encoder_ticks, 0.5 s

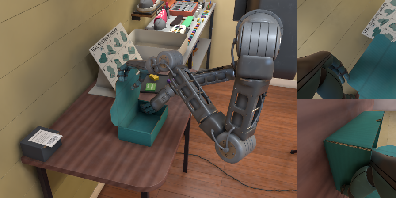R joints -11 14 -23 97 22 -25 -92, 487 -120 870, 81 -20 -55, 13 98 -17, 4, tips 17 40 123, 21 59 124, 5 58 125, -13 57 121. L joints -2 10 -27 132 -12 -66 3, 484 86 1126, 47 9 -88, -82 40 -40, 34, tips 15 -23 124, 21 -71 125, 4 -71 125, -12 -71 121. Torso joints 612. Base. Camera 71 1099 1741, 26 -80 -54, -95 -30 -2
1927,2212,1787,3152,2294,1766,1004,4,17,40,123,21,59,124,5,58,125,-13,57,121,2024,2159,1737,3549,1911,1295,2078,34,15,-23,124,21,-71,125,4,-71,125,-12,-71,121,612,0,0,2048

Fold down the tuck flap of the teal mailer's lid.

1928,2206,1789,3138,2286,1788,1000,0,18,60,114,20,50,120,5,51,122,-12,53,120,2181,2107,1636,3394,1730,1226,2404,34,15,-22,124,21,-71,125,4,-71,125,-12,-71,121,612,0,0,2048
